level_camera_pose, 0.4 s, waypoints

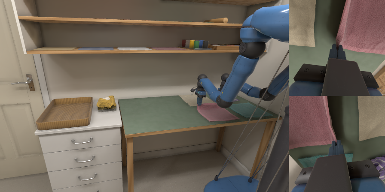R 695 562 1331, 1 100 -3, -21 4 98, 3. L 481 562 1286, 1 100 -3, 20 -3 -98, 6. Base. Camera 620, 1 36 93, 100 -2 0
R674640583501600497479504598003 L620640572501600497520497402006 B500500500

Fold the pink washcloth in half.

R674638580501600497479503598000 L621638569501600497520497402007
